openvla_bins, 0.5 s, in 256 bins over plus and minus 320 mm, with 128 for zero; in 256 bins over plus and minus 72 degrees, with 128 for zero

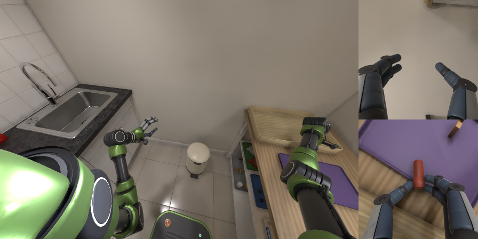R 758 218 701, 7 93 35, -93 19 -33, 20, tips 0 -18 146, 12 20 147, -12 17 147. L -149 33 730, 70 -47 54, -8 70 71, 70, tips 0 45 145, 12 -43 147, -12 -42 146. Base. Head 16 46. Camera 1550, 0 -69 -72

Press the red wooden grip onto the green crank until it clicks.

128 117 117 128 128 128 1 128 133 125 128 123 126 128 123 126 128 128 128 128 128 128 142 128 128 128 128 128 128 128 128 128 128 128 128 128 128
